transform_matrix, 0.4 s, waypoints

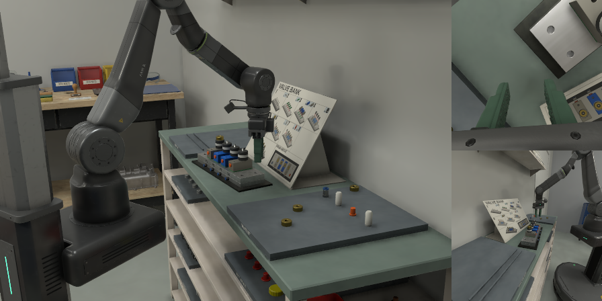R 486 -211 112, 0 1 -100, 89 45 1, 39. Base. Camera -715 -1007 548, 76 58 -28, 60 -80 -3
matrix: -0.451 0.893 0.001 0.486 0.893 0.451 0.009 -0.211 0.008 0.005 -1.000 0.112; gripper: 0.039
base: 0.000 0.000 0.000

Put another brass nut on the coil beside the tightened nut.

matrix: -0.792 0.610 -0.004 0.417 0.611 0.792 0.000 -0.340 0.003 -0.003 -1.000 0.090
